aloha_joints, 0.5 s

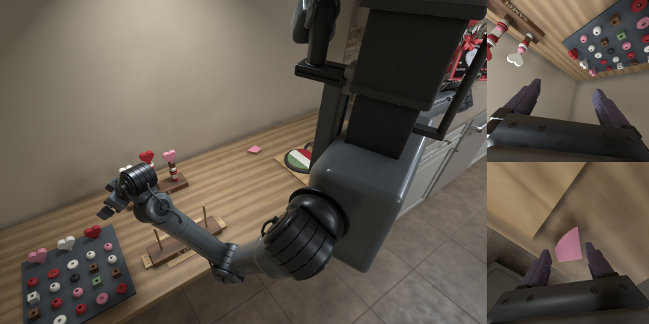R joints 80 122 -113 93 -59 4 -149, 71 -706 36, -1 0 -100, 50 -87 0, 62. L joints 28 -5 18 121 -25 -103 21, 578 332 298, 70 11 -71, -27 95 -12, 94. Torso joints 549. Base. Camera -63 548 903, 46 -61 -64, -80 -59 -1
[0.494, -0.086, 0.321, 2.106, -0.436, -1.797, 0.374, 1.00, 1.399, 2.132, -1.967, 1.621, -1.031, 0.064, -2.606, 0.66, 0.549, 0.000, 0.000, 0.000]

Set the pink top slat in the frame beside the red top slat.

[0.494, -0.086, 0.321, 2.105, -0.436, -1.797, 0.374, 1.00, 1.405, 2.117, -1.997, 1.609, -1.005, 0.063, -2.602, 0.41, 0.549, 0.000, 0.000, 0.000]
